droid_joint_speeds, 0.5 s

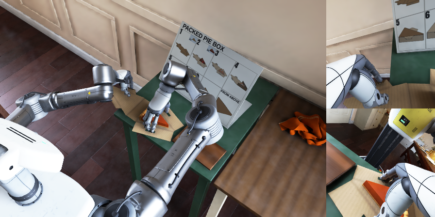R joints 88 34 -101 55 -43 95 44, 608 -95 15, -1 1 -100, -97 23 1, 104, tips 9 -8 133, 25 112 135, 7 113 135, -11 113 131. L joints 50 33 -45 111 29 -93 82, 685 92 40, 4 -23 -97, -97 -24 1, 18, tips 15 -28 134, 16 -77 135, 7 -47 80, -11 -44 71. Torso joints 590. Camera -55 -399 1060, 55 24 -80, 42 -91 1

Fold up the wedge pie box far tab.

[0.00, 0.00, 0.00, 0.00, 0.00, 0.00, 0.00, 0.14, 0.000, 0.000, 0.000, 0.000, 0.000, 0.000, 0.000, 0.000, 0.000, 0.000, 0.000, 0.000, 0.01, -0.01, 0.00, -0.06, 0.00, 0.05, -0.03, 0.86, 0.000, 0.000, 0.000, -0.001, 0.003, 0.001, 0.000, 0.000, 0.000, 0.000, 0.000, 0.000, 0.000]
